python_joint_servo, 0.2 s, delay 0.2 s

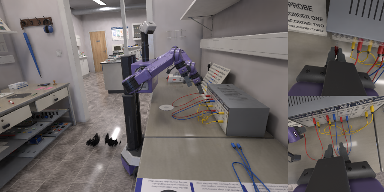R joints 125 94 85 131 -48 -113 70, 413 -347 222, 43 4 -90, 9 -100 0, 23. L joints 124 -18 60 71 -48 -77 108, 512 -156 111, 42 4 -91, 9 -100 0, 11. Torso joints 628. Base. Camera 373 -1401 486, -24 92 -31, 97 23 -6
right.servo_j([2.182, 1.634, 1.486, 2.293, -0.839, -1.976, 1.229])
right.gripper.move(0.023)
left.servo_j([2.159, -0.313, 1.053, 1.236, -0.835, -1.343, 1.884])
left.gripper.move(0.011)
torso.move(0.628)
base.move(0.000, 0.000, 0.000)

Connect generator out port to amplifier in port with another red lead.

right.servo_j([2.181, 1.632, 1.486, 2.291, -0.838, -1.977, 1.230])
left.servo_j([2.152, -0.316, 1.051, 1.219, -0.833, -1.345, 1.873])
left.gripper.move(0.000)
